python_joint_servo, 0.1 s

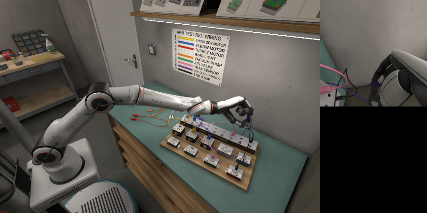R joints 21 46 67 -149 19 94, 918 -392 175, 39 -74 -54, 89 17 42, 0, tips 21 53 155, 26 79 158, 9 65 89, -14 62 79, -32 60 72. Torso joints 479. Base. Camera 273 -674 731, 38 70 -60, 85 -52 -7
arm.servo_j([0.359, 0.808, 1.172, -2.597, 0.324, 1.647])
arm.gripper.move(0.000)
arm.move_thumb(0.021, 0.053, 0.155)
arm.move_index(0.026, 0.079, 0.158)
arm.move_middle(0.009, 0.065, 0.089)
arm.move_ring(-0.014, 0.062, 0.079)
arm.move_little(-0.032, 0.060, 0.072)
torso.move(0.479)
base.move(0.000, 0.000, 0.000)

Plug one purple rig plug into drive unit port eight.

arm.servo_j([0.357, 0.807, 1.174, -2.594, 0.344, 1.639])
arm.move_thumb(0.028, 0.075, 0.143)
arm.move_index(0.031, 0.057, 0.144)
arm.move_little(-0.031, 0.060, 0.072)
